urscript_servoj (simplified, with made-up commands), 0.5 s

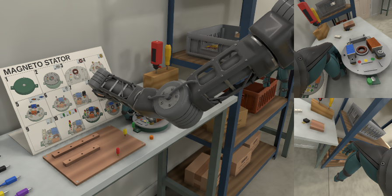R joints 82 30 -107 131 35 -89 107, 384 -30 109, 0 0 -100, 100 0 0, 86, tips 15 -4 125, 24 97 125, 6 98 125, -10 40 66. L joints 15 45 5 62 82 -85 -67, 479 515 0, -13 -19 -97, -70 71 -4, 0, tips 17 -36 106, 19 -53 107, 7 -44 71, -10 -41 62. Torso joints 407. Base. Camera -473 733 529, 88 -25 -41, -27 -96 1
right: servoj([1.4319, 0.5291, -1.8672, 2.2833, 0.6094, -1.5507, 1.8699])
right: rq_move(26)
right: set_thumb([0.015, -0.004, 0.125])
right: set_index([0.024, 0.097, 0.125])
right: set_middle([0.006, 0.098, 0.125])
right: set_ring([-0.010, 0.040, 0.066])
left: servoj([0.2595, 0.7850, 0.0957, 1.0810, 1.4332, -1.4786, -1.1755])
left: rq_move(255)
left: set_thumb([0.017, -0.036, 0.106])
left: set_index([0.019, -0.053, 0.107])
left: set_middle([0.007, -0.044, 0.071])
left: set_ring([-0.010, -0.041, 0.062])
set_torso([0.407])
set_base([0.000, 0.000, 0.0000])

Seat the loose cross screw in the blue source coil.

right: set_thumb([0.015, -0.004, 0.124])
left: servoj([0.2803, 0.7844, 0.0869, 1.0619, 1.4293, -1.4825, -1.1804])
left: set_thumb([0.017, -0.037, 0.105])
left: set_index([0.019, -0.052, 0.107])
set_base([0.000, 0.000, 0.0002])
